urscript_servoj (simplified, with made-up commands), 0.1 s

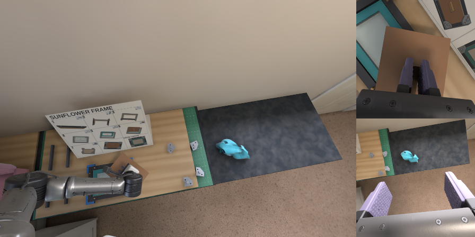R joints 62 120 -36 144 -69 65 12, 277 -401 674, 52 12 -85, 34 -94 8, 94. L joints 13 43 -84 109 -4 -99 -34, 223 283 97, 26 56 -79, 91 -42 0, 13. Torso joints 727. Base. Head 10 68. Camera 216 10 933, 36 6 -93, 17 -99 0
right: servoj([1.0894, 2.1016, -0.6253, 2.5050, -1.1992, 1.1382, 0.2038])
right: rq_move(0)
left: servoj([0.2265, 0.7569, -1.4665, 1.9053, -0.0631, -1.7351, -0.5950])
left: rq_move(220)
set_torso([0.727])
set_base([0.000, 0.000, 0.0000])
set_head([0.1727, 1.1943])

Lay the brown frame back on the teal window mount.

right: servoj([1.0890, 2.1014, -0.6244, 2.5044, -1.1992, 1.1390, 0.2038])
left: servoj([0.1253, 0.8108, -1.3110, 1.8933, 0.0858, -1.7618, -0.3793])
left: rq_move(238)
set_base([0.000, 0.000, -0.0003])
set_head([0.1701, 1.1934])
